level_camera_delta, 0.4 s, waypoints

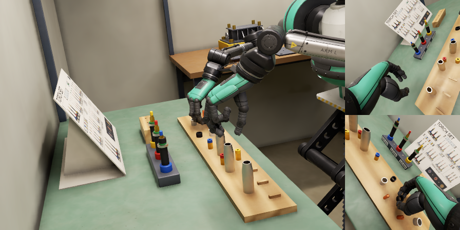R 49 487 1342, 0 100 0, -83 0 -56, 14, tips 15 32 124, 24 60 125, 7 60 125, -10 40 60, -21 39 55. L 84 340 853, 0 100 0, 95 -1 -32, 23, tips 15 -27 124, 24 -66 126, 7 -65 126, -10 -40 66, -21 -39 59. Base. Camera 519, -4 32 95, 99 12 0

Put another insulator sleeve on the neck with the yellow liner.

R464427467499484499486t501509498i499495498m500496498r500501496l500501497 L500500500500500500499m500500500r500500500l500499499 B500500500
